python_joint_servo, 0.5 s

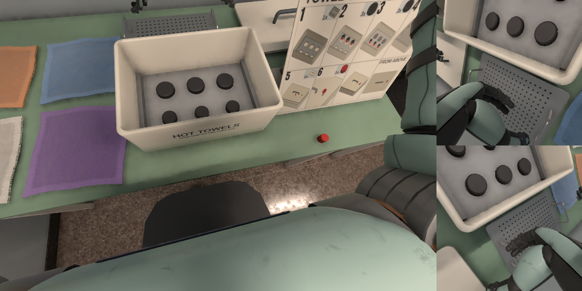R joints 123 49 -109 64 139 -78 -45, 684 -210 964, 33 -54 -77, 1 82 -57, 56, tips 13 5 105, 17 73 106, 4 74 106. L joints 102 36 -60 62 107 -104 -27, 689 104 966, 44 51 -74, 2 82 58, 42, tips 13 -12 104, 18 -67 106, 3 -67 105. Torso joints 154. Base. Camera 189 -18 1234, 29 -12 -95, -22 -98 5
right.servo_j([2.154, 0.860, -1.903, 1.117, 2.418, -1.359, -0.786])
right.gripper.move(0.056)
right.move_thumb(0.013, 0.005, 0.105)
right.move_index(0.017, 0.073, 0.106)
right.move_middle(0.004, 0.074, 0.106)
left.servo_j([1.785, 0.625, -1.042, 1.090, 1.864, -1.812, -0.467])
left.gripper.move(0.042)
left.move_thumb(0.013, -0.012, 0.104)
left.move_index(0.018, -0.067, 0.106)
left.move_middle(0.003, -0.067, 0.105)
torso.move(0.154)
base.move(0.000, 0.000, 0.000)

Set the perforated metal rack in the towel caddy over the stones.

right.servo_j([2.155, 0.866, -1.903, 1.125, 2.415, -1.356, -0.786])
right.move_thumb(0.013, 0.004, 0.105)
right.move_index(0.017, 0.074, 0.106)
left.servo_j([1.786, 0.625, -1.043, 1.093, 1.865, -1.814, -0.464])
left.move_index(0.018, -0.066, 0.106)
base.move(0.019, -0.007, -0.005)
